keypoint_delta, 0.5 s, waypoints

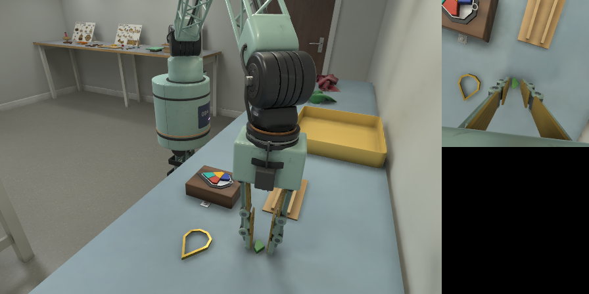R 92 433 415, 0 100 0, 96 0 -28, 34. Camera 462, 1 46 89, 100 -2 0

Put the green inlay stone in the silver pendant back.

R500494500513500495487500504
